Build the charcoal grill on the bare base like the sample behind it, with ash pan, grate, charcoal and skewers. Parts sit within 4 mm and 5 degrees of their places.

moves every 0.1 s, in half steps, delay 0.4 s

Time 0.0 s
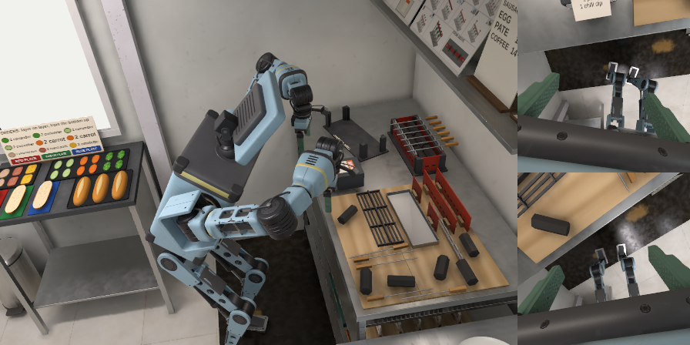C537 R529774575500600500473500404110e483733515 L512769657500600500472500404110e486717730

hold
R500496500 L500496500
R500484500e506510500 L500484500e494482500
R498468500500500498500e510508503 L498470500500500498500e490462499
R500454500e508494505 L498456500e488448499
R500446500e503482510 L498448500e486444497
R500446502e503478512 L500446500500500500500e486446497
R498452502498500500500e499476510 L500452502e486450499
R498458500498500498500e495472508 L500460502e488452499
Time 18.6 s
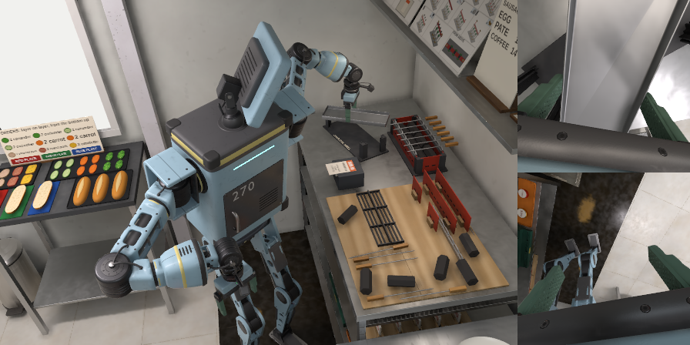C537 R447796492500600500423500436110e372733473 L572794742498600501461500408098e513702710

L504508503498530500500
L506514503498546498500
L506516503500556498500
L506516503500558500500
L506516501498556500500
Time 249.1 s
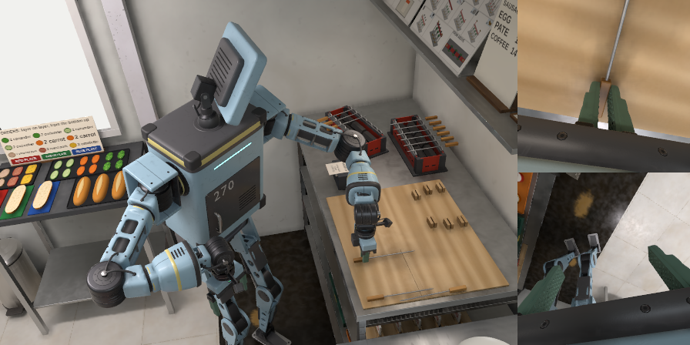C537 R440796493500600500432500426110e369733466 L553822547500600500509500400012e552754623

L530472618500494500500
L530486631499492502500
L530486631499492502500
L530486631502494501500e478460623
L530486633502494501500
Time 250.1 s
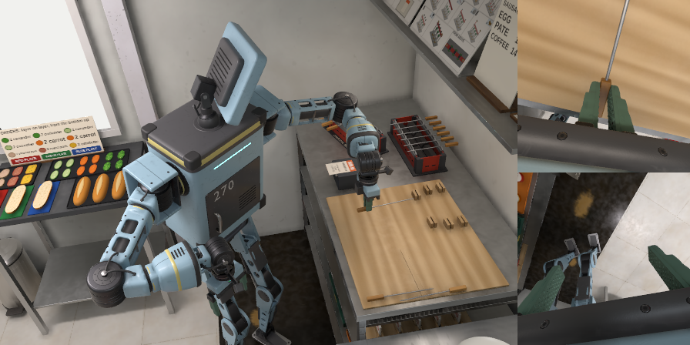C537 R440796493500600500432500426110e369733466 L565802598500600499517499402012e549735677

L505486633500492500500
L500484634500492500500e418450569
L496484635500494500500
L490486633500494500500
L485486636502494501500
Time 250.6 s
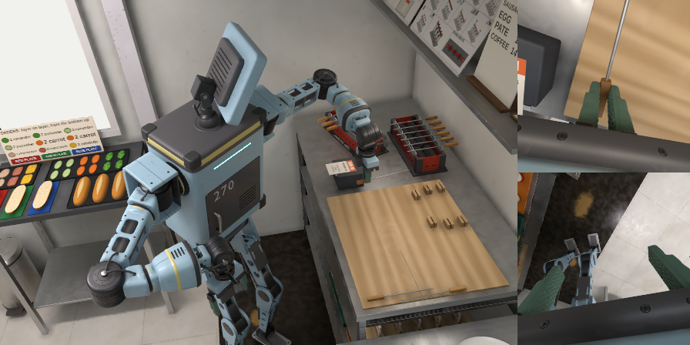C537 R441796493500600500432500426110e369733466 L569798633500600499523499403012e531721701

L482486633500494500500e416464535
L477486633500492500500e416472528
L475486633500492500500e422478522
L474486632502494501500e430482516
L474484632500494500500e435488513
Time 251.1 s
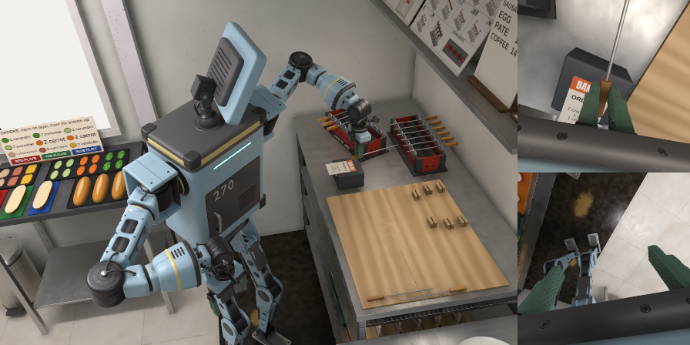C537 R440796493500600500432500426110e369733466 L567794670500600499529499404012e508709714

L472488630500494500500e446494511
L474502624500494500500e460504508
L476520610502494501500
L484538571
L495544530
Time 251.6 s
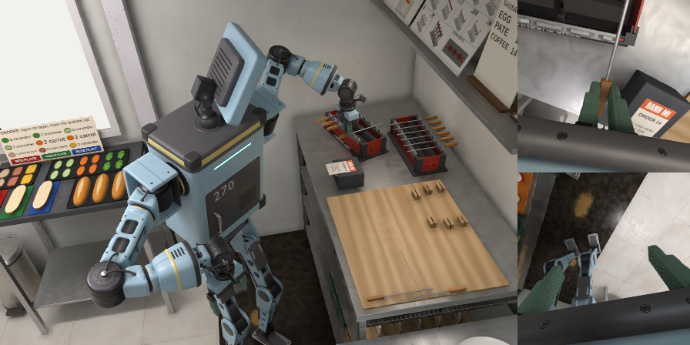C537 R440796493500600500432500426110e369733466 L562791702500600499534499406012e492705718

L500530506
L500512500
hold
hold
L500516500
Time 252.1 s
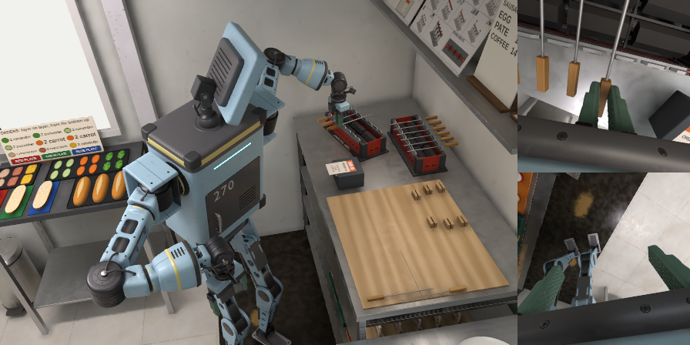C537 R440796493500600500432500426110e369733466 L557798725500600499538499407012e488709720

L500532500
L500532500
L500522500
hold
L498504499
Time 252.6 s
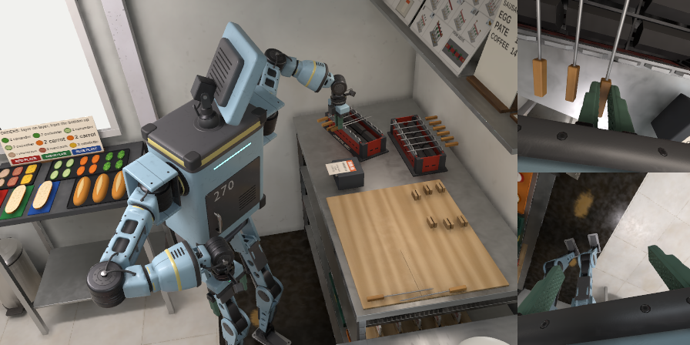C537 R440796493500600500432500426110e369733466 L557800725500600499538499407012e488709720

L500504500
hold
hold
L500500500500500500500
hold
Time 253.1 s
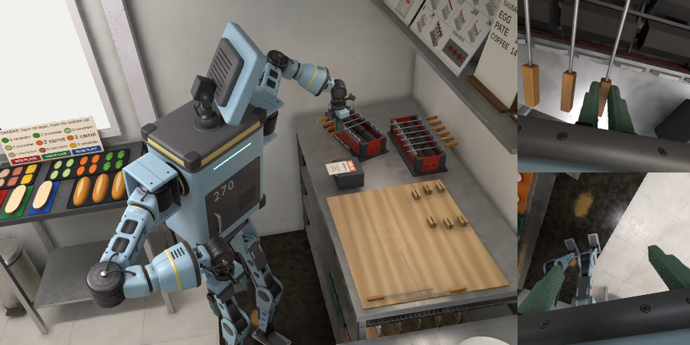C537 R440796493500600500432500426110e369733466 L557805725501600499538499407012e490711720

hold
hold
L500500500500500500511
hold
hold
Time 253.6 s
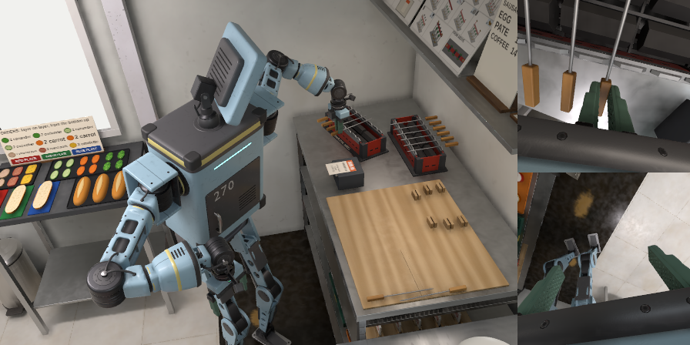C537 R440796493500600500432500426110e369733466 L557805725501600500538499407012e490711720

hold
hold
hold
L500498500
L500484500
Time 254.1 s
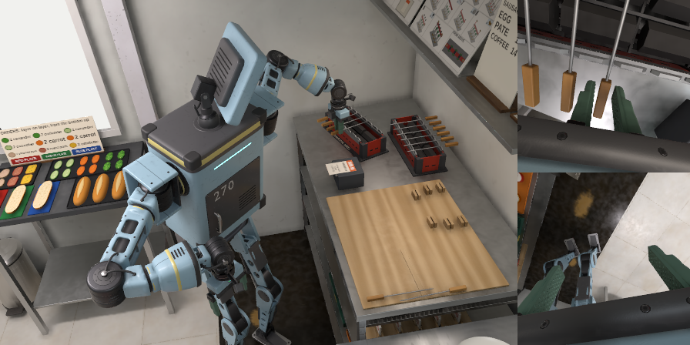C537 R440796493500600500432500426110e369733466 L557805725501600500538499407023e490711720

L500470500497500501500
L500464500
L500468500500500500500
L498482499
L500494500
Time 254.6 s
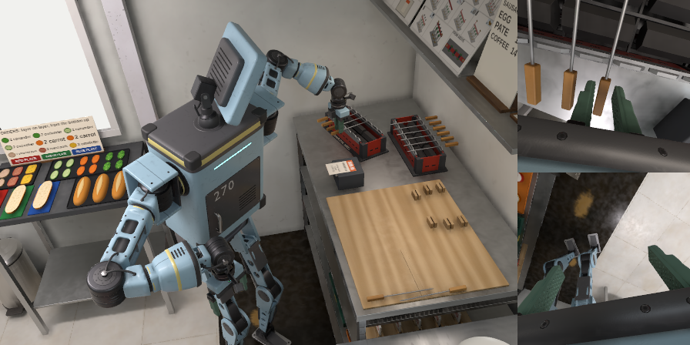C537 R441796493500600500432500426110e369733466 L557802725501600499538499407023e489710720

hold
hold
L500500500 B501501496
B504503485
B509506469
B514509454
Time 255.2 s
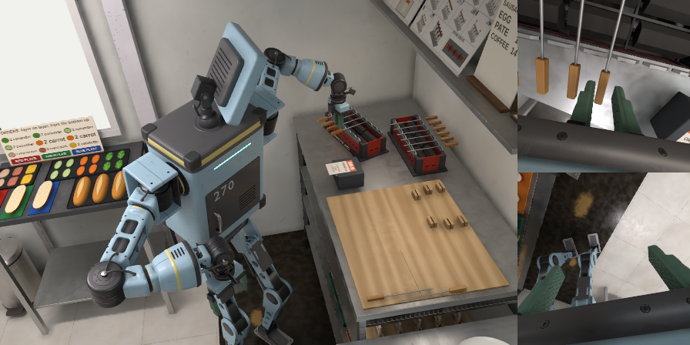C537 R440796493500600500432500426110e369733466 L557797725501600499538499407023e487708720

B517511442
B519512434
B521513430
B521513430
B519512434
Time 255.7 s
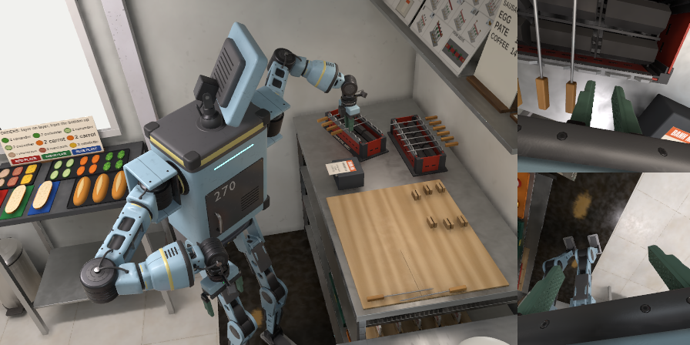C537 R435796492500600500425500434110e359733473 L575797710501600499528499404023e509708710

B517511443
B513509455
B509506470
B504502486
hold
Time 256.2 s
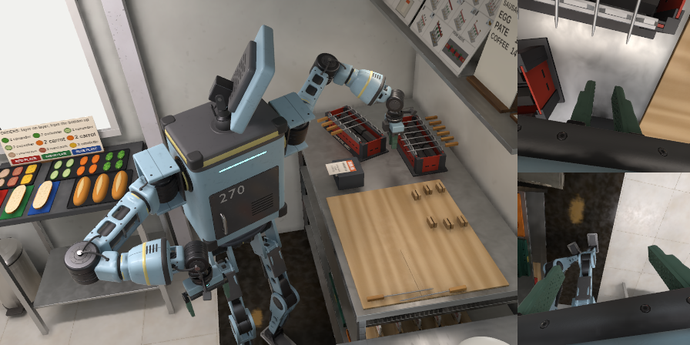C537 R423796491500600500412500453110e346733488 L609798671500600499505499400023e542708689

hold
hold
hold
hold
hold
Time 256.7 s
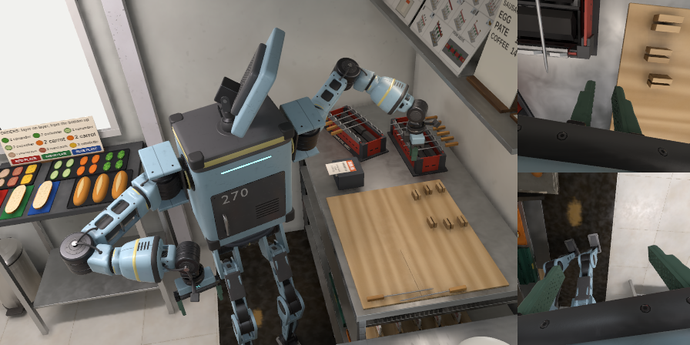C537 R418796491500600500408500462110e341733496 L620797653500600499496499400023e555708677

hold
L499502476500514500500
L497504448500532500500
L496506420500548500500
L493508402500558500500
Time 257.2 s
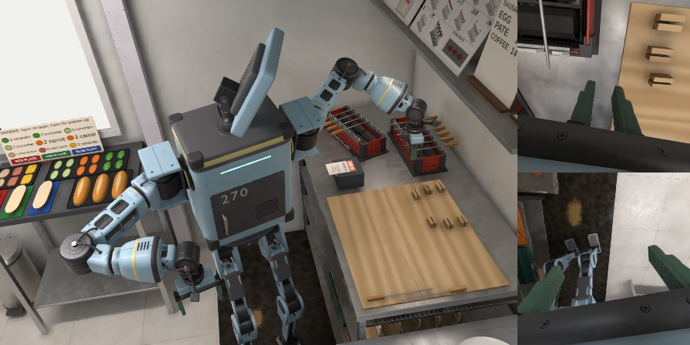C537 R418796492500600500408500461110e341733496 L620797653500600499496499400023e555708677

L492510390500566502500
L493510388500568500503
L493510388500568500500e548522463
L493508388500566500500e547524460
L493508388500566500500e550526451
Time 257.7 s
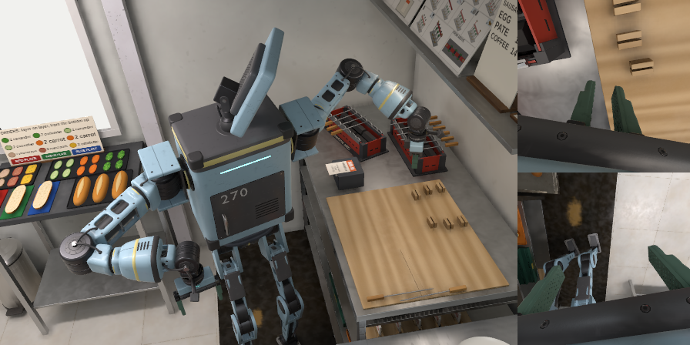C537 R418796492500600500408500461110e341733496 L619799638500600499464499407023e560708674

L491510386500568502500e553528443
L493508386500568500500e551530439
L493508388500568500500
L493510388500568500500
L493508386500568500500
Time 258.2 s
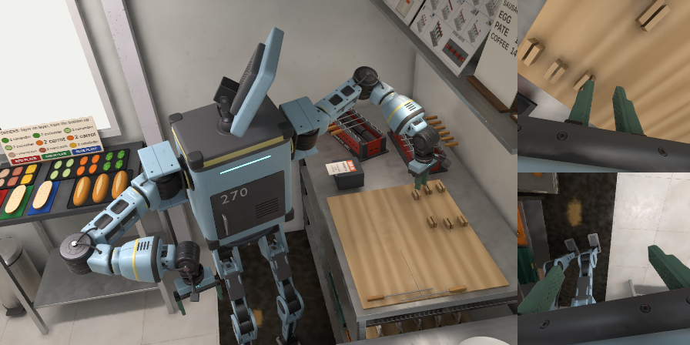C537 R418796492500600500408500461110e341733496 L616801605499600500413499451026e576715660

L491510388500566500500
L491510388500566500503
L493510388500568500500
L493510388500568500500
L493510388498568500500
